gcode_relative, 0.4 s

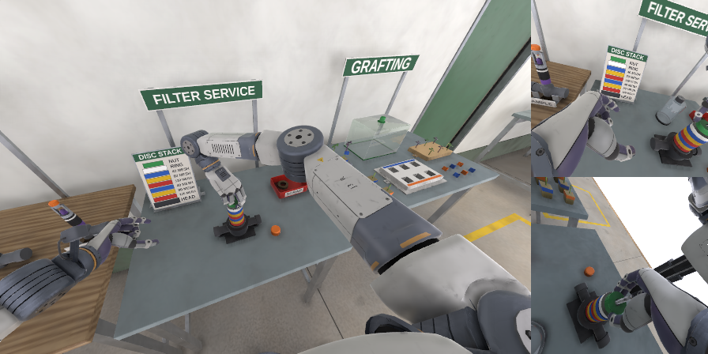R 559 -64 183, 0 0 -100, -83 -55 0, 38, tips 15 20 124, 24 73 126, 6 73 125, -10 40 66, -22 40 59. L 515 192 193, 26 -72 -64, -94 -33 -1, 49, tips 15 -3 124, 15 -90 126, 6 -43 74, -10 -40 66, -21 -39 60. Base. Camera 129 -28 649, 71 -26 -65, -34 -94 0

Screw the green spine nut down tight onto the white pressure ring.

T1 G91 G1 X0.0 Y-0.2 Z-0.5 A0.0 B-0.3 C-34.6 S18.5
T1 M100 (thumb) 2.5 30.8 -10.8
T1 M100 (index) -1.8 -18.9 -4.7
T1 M100 (middle) 0.0 -17.7 -5.8
T1 M100 (ring) -0.4 0.5 -3.0
T1 M100 (little) 0.8 0.0 -3.0
T2 G91 G1 X0.0 Y0.0 Z0.0 A0.0 B0.0 C0.0 S48.5
